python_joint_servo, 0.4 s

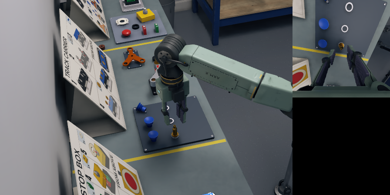R joints -58 105 76 94 74 102 41, 731 77 86, 0 0 -100, -99 -17 0, 34. Torso joints 585. Camera 929 915 923, -11 -75 -66, -97 21 -8
arm.servo_j([-1.006, 1.831, 1.330, 1.632, 1.285, 1.786, 0.708])
arm.gripper.move(0.034)
torso.move(0.585)

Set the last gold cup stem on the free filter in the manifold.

arm.servo_j([-1.012, 1.813, 1.351, 1.661, 1.310, 1.761, 0.689])
arm.gripper.move(0.022)
